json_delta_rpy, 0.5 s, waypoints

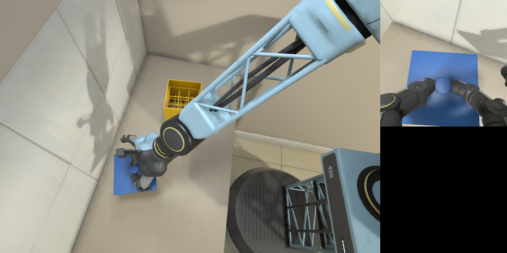R 752 4 178, 51 15 -85, 29 -96 0, 21, tips 0 -24 175, 30 97 175, 0 20 177, -30 97 176. Camera 602 145 811, 0 -44 -90, -99 -13 6

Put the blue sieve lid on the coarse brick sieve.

{"arm": {"position": {"x": -45.5, "y": -123.2, "z": 57.9}, "rotation": {"roll": 0.2, "pitch": 0.0, "yaw": -5.3}, "grip": 0.04, "thumb": {"thumb_x": 0.0, "thumb_y": 10.6, "thumb_z": -3.3}, "index": {"index_x": 0.0, "index_y": -1.6, "index_z": 1.1}, "middle": {"middle_x": 0.0, "middle_y": -15.6, "middle_z": -6.1}, "ring": {"ring_x": 0.0, "ring_y": -2.2, "ring_z": 0.6}}}
